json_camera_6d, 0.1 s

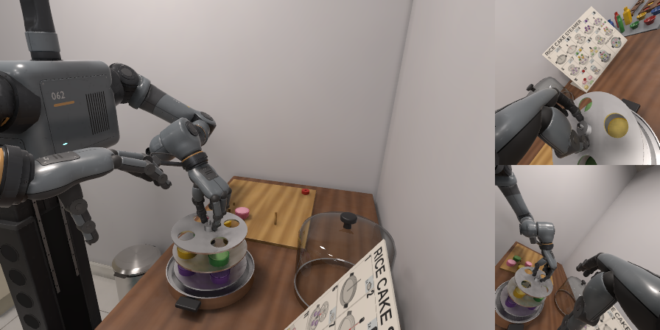R -186 59 440, 34 68 65, 61 -68 41, 96, tips 17 -13 122, 29 106 123, 6 107 125, -18 107 121. L -88 137 716, 1 93 36, -79 -21 57, 16, tips 17 -23 124, 25 -65 125, 6 -45 63, -14 -43 57. Base. Camera 544, 1 -94 -35
{"right": {"position": [-0.186, 0.059, 0.440], "rotation": [-0.721, -0.257, 0.644, 0.606, -0.684, 0.406], "gripper": 0.096, "thumb": [0.017, -0.013, 0.122], "index": [0.029, 0.106, 0.123], "middle": [0.006, 0.107, 0.125], "ring": [-0.018, 0.107, 0.121]}, "left": {"position": [-0.088, 0.137, 0.716], "rotation": [-0.612, 0.289, -0.736, -0.791, -0.212, 0.574], "gripper": 0.016, "thumb": [0.017, -0.023, 0.124], "index": [0.025, -0.065, 0.125], "middle": [0.006, -0.045, 0.063], "ring": [-0.014, -0.043, 0.057]}, "base": [0.000, 0.000, 0.000]}

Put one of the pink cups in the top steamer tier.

{"right": {"position": [-0.186, 0.058, 0.440], "rotation": [-0.721, -0.257, 0.644, 0.606, -0.684, 0.406], "gripper": 0.096, "thumb": [0.017, -0.013, 0.122], "index": [0.029, 0.106, 0.124], "middle": [0.006, 0.107, 0.125], "ring": [-0.018, 0.107, 0.121]}, "left": {"position": [-0.083, 0.114, 0.723], "rotation": [-0.615, 0.289, -0.734, -0.788, -0.212, 0.578], "gripper": 0.033, "thumb": [0.017, -0.010, 0.124], "index": [0.027, -0.081, 0.125], "middle": [0.006, -0.043, 0.071], "ring": [-0.014, -0.042, 0.062]}, "base": [0.000, 0.000, 0.000]}
